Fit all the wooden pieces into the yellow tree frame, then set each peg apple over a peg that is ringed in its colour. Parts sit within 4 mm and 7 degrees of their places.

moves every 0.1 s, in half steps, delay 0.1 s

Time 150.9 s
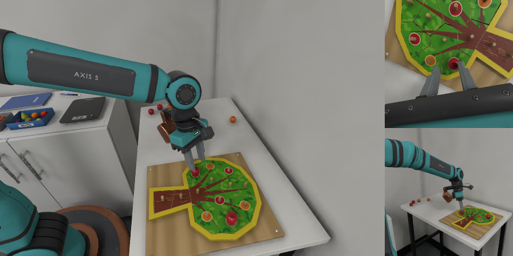C537 R501608348515598487435500424036

R576492638
R581498652504500505500
R585498659505500503500
R586500661505500503500
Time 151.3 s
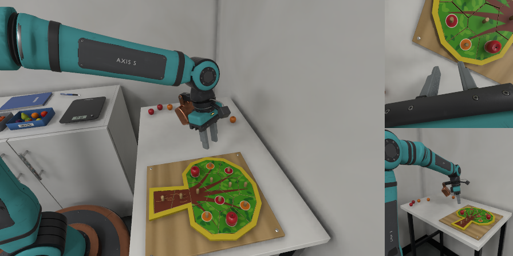C537 R513607369513598488435499424036

R588500662
R588504662504500502500
R585510659505500503500
R579518646
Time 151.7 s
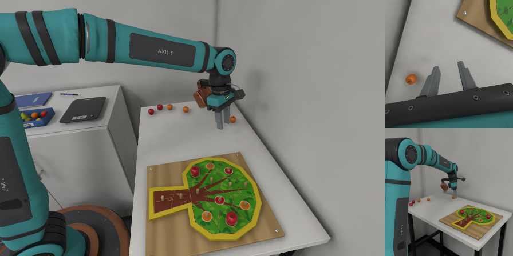C537 R527607395511599490434499425036

R569524628
R552520593504498502500
R531512560
hold
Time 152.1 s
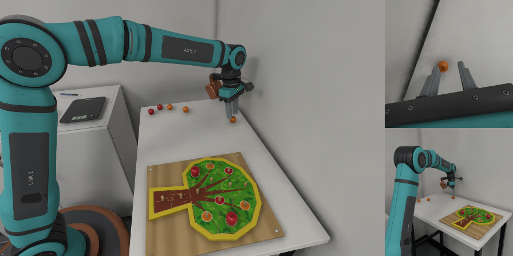C537 R538611415509599491435499424036

R505498512
hold
hold
hold
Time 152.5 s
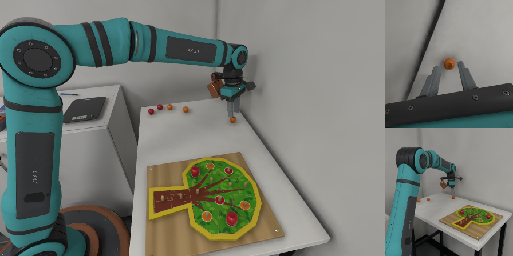C537 R539611417509599492435500424036

hold
R499506498500500500504
R499516498
R499530498
R499536498
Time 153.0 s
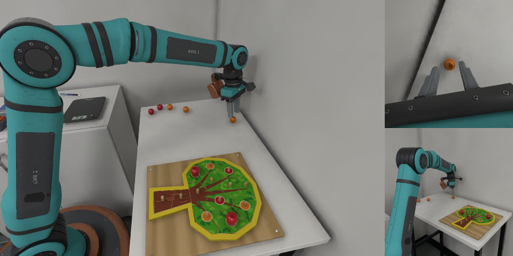C537 R539613417509599492435500424040

R499534498
R499526498
R499514498
hold
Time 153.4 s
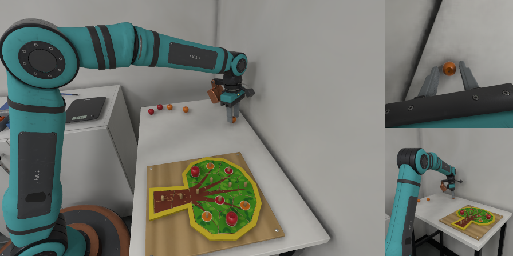C537 R540618417509599492435500424040

hold
R497498500500500500460
hold
hold
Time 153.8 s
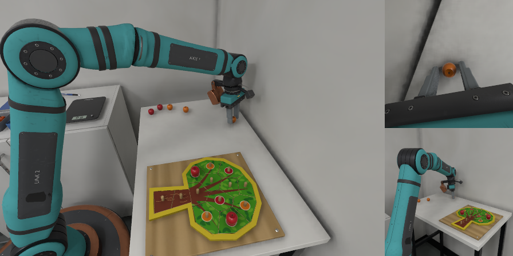C537 R540619417509599492435500424038

hold
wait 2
R499486498
R497472497500502500500
R494444487500506500500
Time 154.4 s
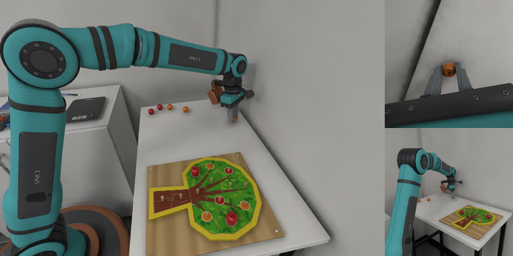C537 R539619417509599492435500424026

R488424468500514500500
R478424432500528500500
R466442396499544499500
R455464362499558499500
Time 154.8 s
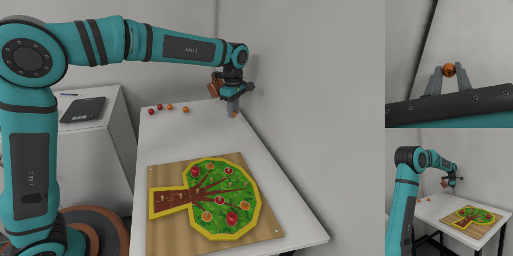C537 R538608411508599492428500431026

R448482343500568500500
R444492332500572500500
R443496329499574502500
R441498327497574501500
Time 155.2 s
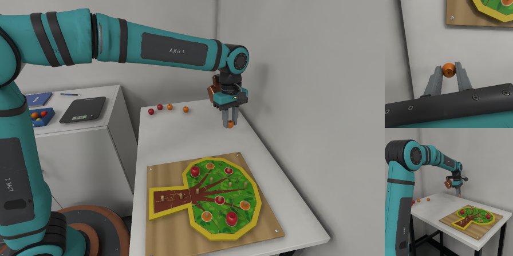C537 R530605386505599490408500461026

R441498328497574501500
R442498327498574500500
R441498328498574500500
R442498328498574500500
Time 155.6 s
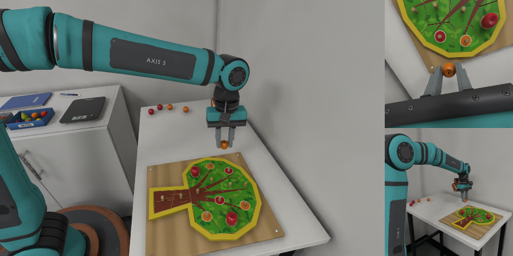C537 R521606359500599489400500502026

R442498328498574500500
R442496329498572500500
R444498333498572501500
R450500352498564501500
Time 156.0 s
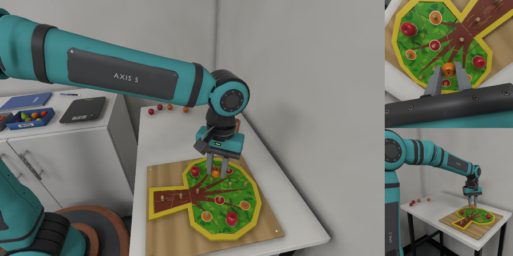C537 R512605331495599490409499541026

R458504375498554501500
R469514415497536499500
R481522449497522500500
R491524476
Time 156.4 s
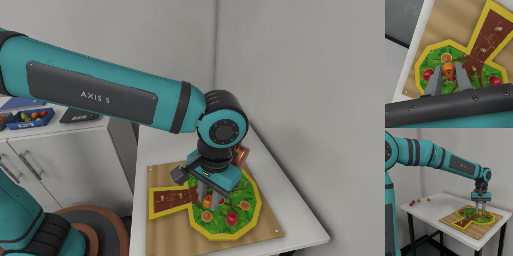C537 R506607312492599491425499566026

R495520491
hold
hold
hold
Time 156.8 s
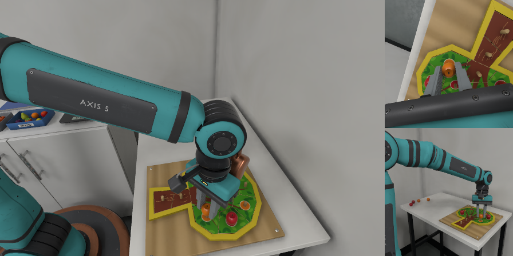C537 R505610310491599491426500568026

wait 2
R497498500
R497502500
R497506500
R497510500
R497512500
R497512500
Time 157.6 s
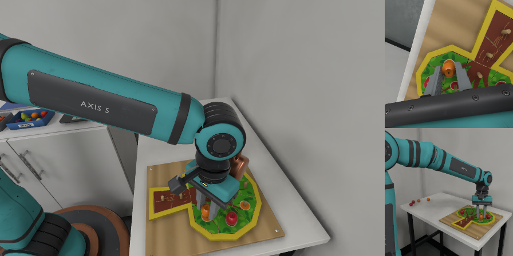C537 R505611310492599491426500568026

R497512500
R497512500
R499510501
R499508501
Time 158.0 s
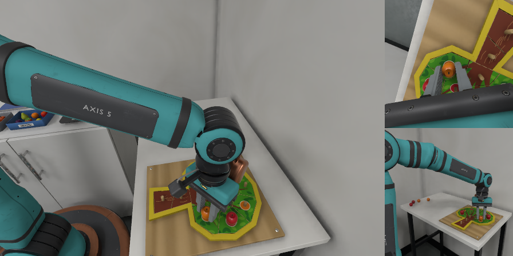C537 R505614310492599491426500568026

hold
hold
hold
hold
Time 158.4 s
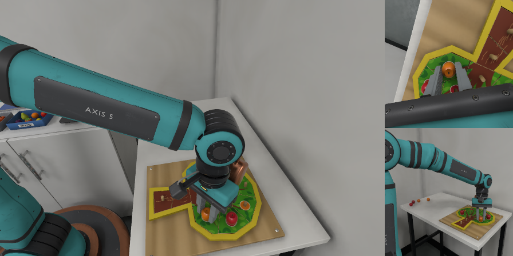C537 R505615310492599491426500568026

R499496499500500500514
R499496499500500500510
hold
hold
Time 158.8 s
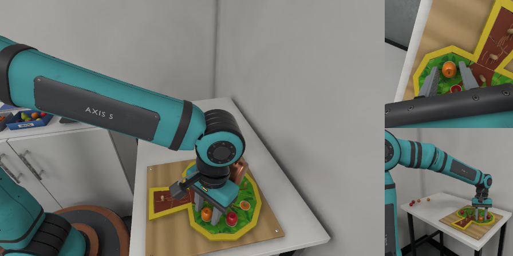C537 R505615310491599491426500568040

hold
hold
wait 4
R497490500
R497480503
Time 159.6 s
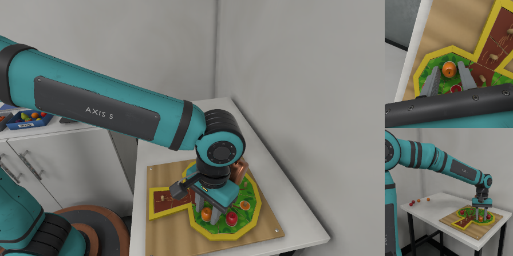C537 R505615310491599491426500568036

R497464508
R495454521501500499500
R489458553
R485470590503500497500
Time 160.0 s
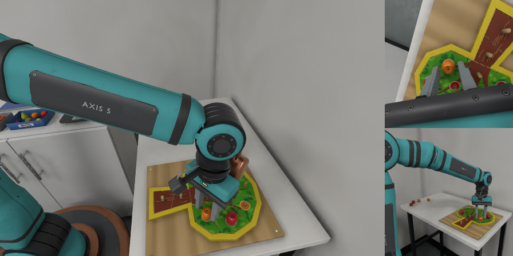C537 R505611311492599491426500568036

R480482632
R477492662503500497500
R474496679504500496500
R472498686
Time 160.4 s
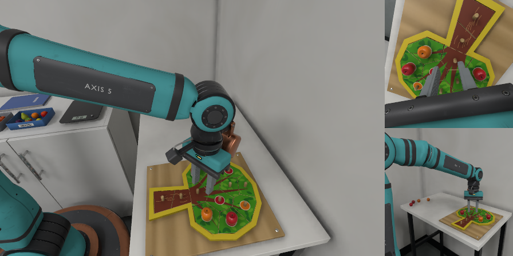C537 R503607329493599492426500568036

R473498687506500497500
R472498688506500497500
R472500688506500497500
R472500688507500496500
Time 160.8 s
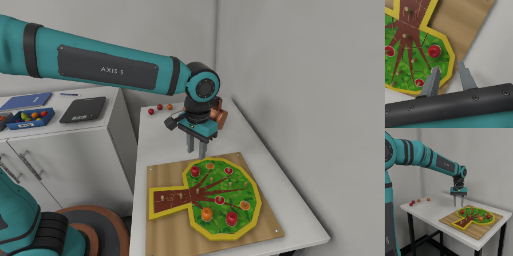C537 R499607358494600493426500568036

R472500688
R473498690507500496500
R473500690
R473500690506500497500
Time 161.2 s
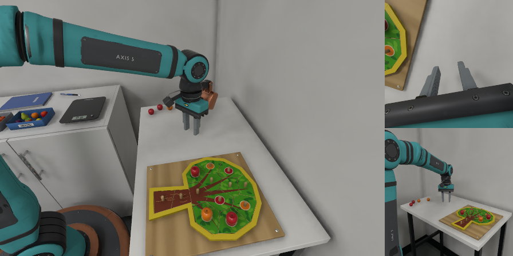C537 R495607388496600495426500567036

R472506688506500497500
R472510686506500497500
R474518673506500497500
R477522653506500497500
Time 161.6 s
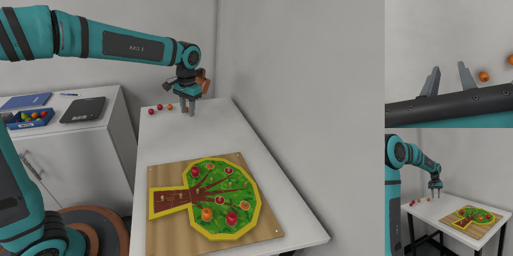C537 R491608418498600497426500567036

R483520612
R490512572
R495504537
hold
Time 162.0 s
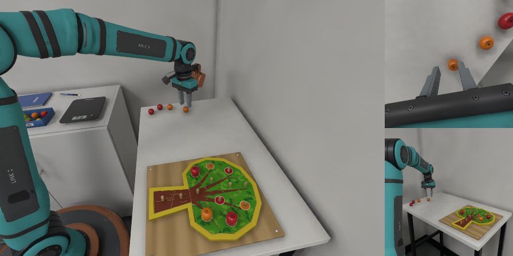C537 R488611439499600499426500567036

hold
R500498500501500499500
R499498499
hold
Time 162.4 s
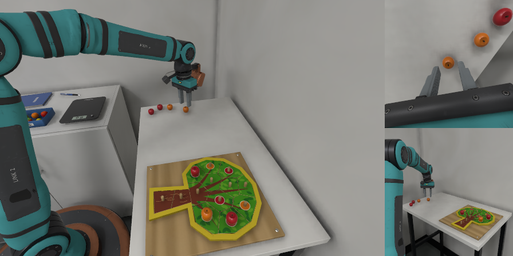C537 R488612441499600500426500567036

hold
R499508496500500500504
R499518496
R499530496
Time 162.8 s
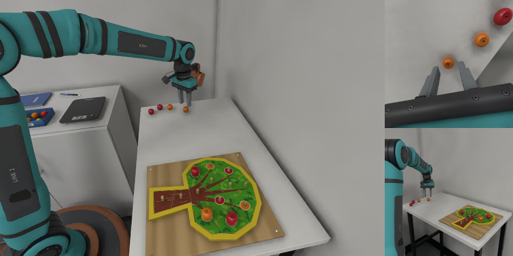C537 R487612441500600500426500567040

R500538497
R499534499
R499526499
R499514499
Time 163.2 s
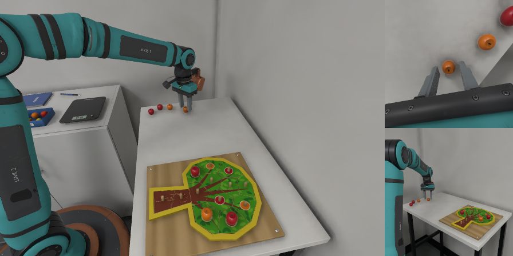C537 R488618441500600500426500567040

R499506499
hold
R499498499500500500460
hold
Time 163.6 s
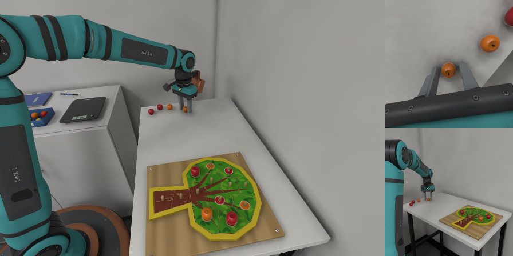C537 R487620441500600500426500567040

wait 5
R500498497
R502498496
hold
hold
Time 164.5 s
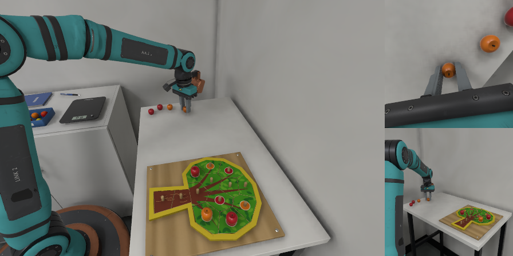C537 R488620441500600500426500567025

hold
R499486499
R499472496
R505442485
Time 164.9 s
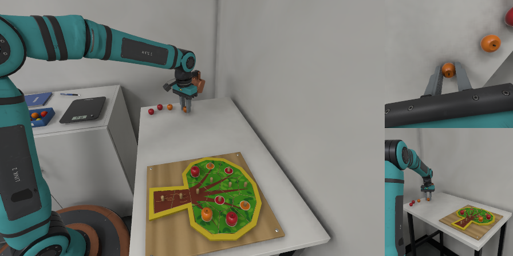C537 R488619441500600500426500567025

R512422465
R523424427
R536442391
R548466359
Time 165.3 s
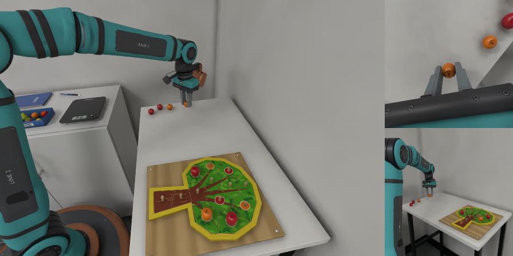C537 R490609434500600500426500567025

R554482340
R556492330
R558498326
R559498324
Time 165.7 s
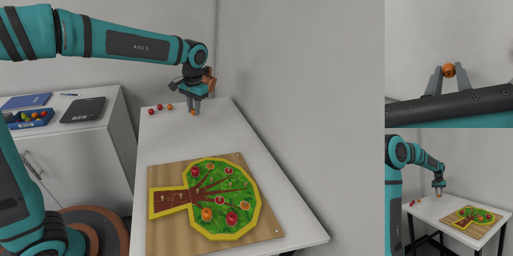C537 R499606409499600501426499567025

R559500324
R559498324
R558498326
R559498324
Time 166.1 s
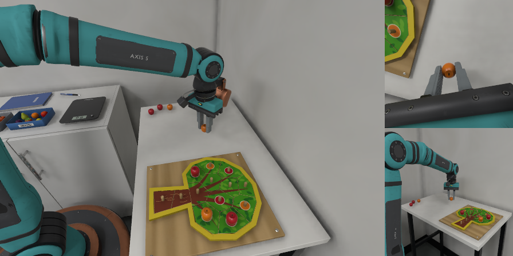C537 R508606381499600501426499567025

R559500324
R559500324
R559498324
R558498326
